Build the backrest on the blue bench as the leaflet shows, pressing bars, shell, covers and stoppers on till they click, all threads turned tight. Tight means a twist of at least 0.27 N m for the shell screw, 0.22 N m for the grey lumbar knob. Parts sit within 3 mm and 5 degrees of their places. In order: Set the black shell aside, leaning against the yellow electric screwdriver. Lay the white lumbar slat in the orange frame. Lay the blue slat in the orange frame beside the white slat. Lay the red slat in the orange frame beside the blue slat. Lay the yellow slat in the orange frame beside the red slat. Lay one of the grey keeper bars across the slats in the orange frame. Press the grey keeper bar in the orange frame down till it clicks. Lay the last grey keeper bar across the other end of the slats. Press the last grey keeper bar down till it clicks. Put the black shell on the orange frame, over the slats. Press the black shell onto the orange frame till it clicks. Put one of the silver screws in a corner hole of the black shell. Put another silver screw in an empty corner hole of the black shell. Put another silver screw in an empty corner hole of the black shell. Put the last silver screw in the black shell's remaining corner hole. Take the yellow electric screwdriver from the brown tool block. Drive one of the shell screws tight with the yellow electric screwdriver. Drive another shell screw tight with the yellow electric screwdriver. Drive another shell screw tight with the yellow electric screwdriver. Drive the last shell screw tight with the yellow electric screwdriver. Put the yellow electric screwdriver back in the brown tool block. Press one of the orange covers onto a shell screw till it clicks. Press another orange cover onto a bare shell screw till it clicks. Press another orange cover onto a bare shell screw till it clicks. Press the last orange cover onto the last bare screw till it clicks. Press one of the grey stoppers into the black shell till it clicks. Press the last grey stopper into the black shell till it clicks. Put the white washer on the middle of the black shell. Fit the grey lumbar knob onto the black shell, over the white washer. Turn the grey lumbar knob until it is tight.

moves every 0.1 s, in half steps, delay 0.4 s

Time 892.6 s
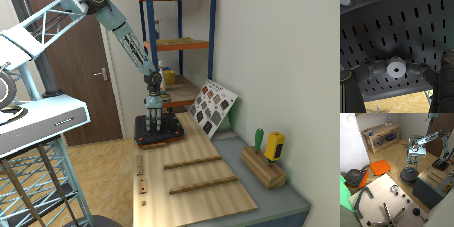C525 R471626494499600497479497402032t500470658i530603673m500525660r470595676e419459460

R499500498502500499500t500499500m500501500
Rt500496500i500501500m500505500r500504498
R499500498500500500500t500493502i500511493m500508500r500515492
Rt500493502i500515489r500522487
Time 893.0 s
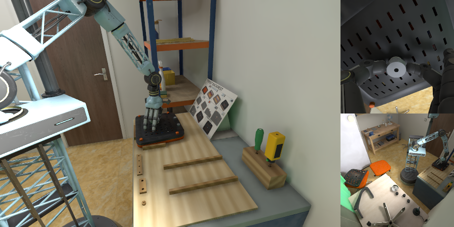C525 R471626494499600497464497407035t500468658i530603673m500526660r470595676e416460463

Rt500496501r500522486
R500498500500482500500t500500499r500514490
R502498499500442500500i500508493r500509493
R502498499500404500500r500505495
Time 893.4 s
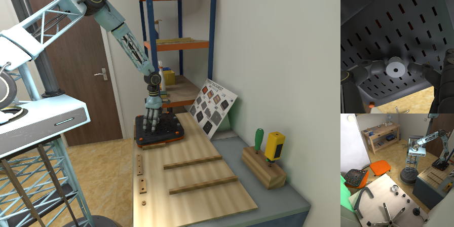C525 R471626494500600497464497407045t500464659i530609670m500532660r470603672e416460462

R503500501500386500500i500505496
R501500502500384500500r500503497
R500500500500386500500i500501499r500503497
R500498500501386502500r500503497
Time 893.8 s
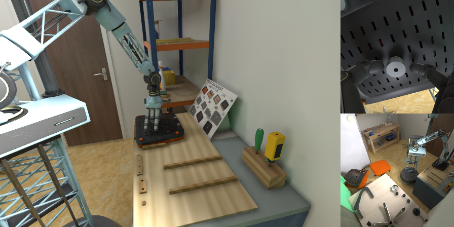C525 R471626494500600497480497402049t500462659i530619661m500535660r470621661e418460461

R500498500499386503500r500503497
R501498502500386500500i500503497r500503497e551500456
R499500503500386500500r500503497
R500500500500386500500
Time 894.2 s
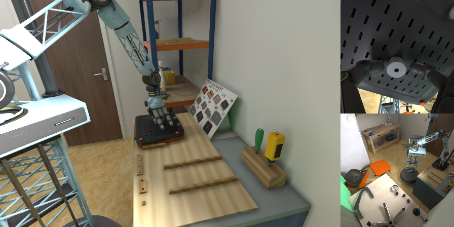C525 R471626494503600498565497424049t500463658i530624658m500535660r470620661e425458454

R500500500501386502500r500503497
R498500501501388502500r500504497
R498500501501390502500
R497500499500392500500
